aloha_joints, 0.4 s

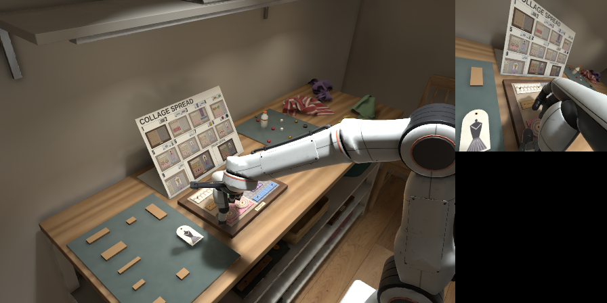R joints -10 4 122 -61 42 80, 605 15 52, 7 5 -100, 74 -67 2, 28, tips 23 32 155, 24 102 157, 9 62 105, -14 57 94, -30 56 84. Torso joints 379. Base. Camera 76 600 790, 54 -64 -54, -75 -66 3
[-0.181, 0.078, 2.126, -1.056, 0.733, 1.398, 0.21, 0.023, 0.032, 0.155, 0.024, 0.102, 0.157, 0.009, 0.062, 0.105, -0.014, 0.057, 0.094, -0.030, 0.056, 0.084, 0.379, 0.000, 0.000, 0.000]

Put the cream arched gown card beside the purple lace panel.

[-0.324, 0.202, 1.968, -1.105, 1.083, 1.587, 0.21, 0.023, 0.032, 0.155, 0.024, 0.101, 0.157, 0.009, 0.062, 0.105, -0.014, 0.057, 0.094, -0.030, 0.056, 0.084, 0.379, 0.000, 0.000, 0.000]
